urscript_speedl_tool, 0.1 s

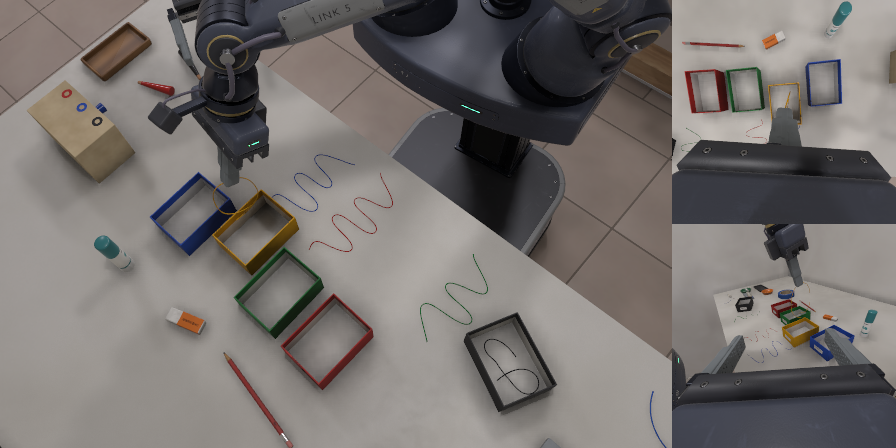R -242 696 647, 30 20 -93, -95 2 -30, 110. L -212 685 405, -23 95 -24, -60 5 80, 0. Camera 886, -9 90 43, 100 10 0

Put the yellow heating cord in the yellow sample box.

speedl(in_tool([0.000, 0.000, 0.000, 0.00, 0.00, 0.00]), a=5) # right
rq_move(0) # right
speedl(in_tool([-0.012, -0.002, 0.042, 0.00, 0.00, 0.00]), a=5) # left
rq_move(255) # left
